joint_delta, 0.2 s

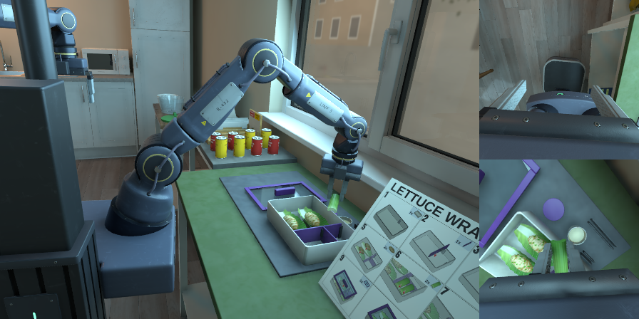R joints 92 24 5 77 2 58 -57, 89 -710 114, 8 -2 -100, -54 -84 -3, 24. L joints -37 13 -2 91 -16 88 37, 368 82 344, 0 0 -100, 0 -100 0, 110. Torso joints 481. Base. Camera -677 -254 530, 92 -18 -35, -18 -98 5

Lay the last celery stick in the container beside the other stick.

R570447474604599455561496 B500500500
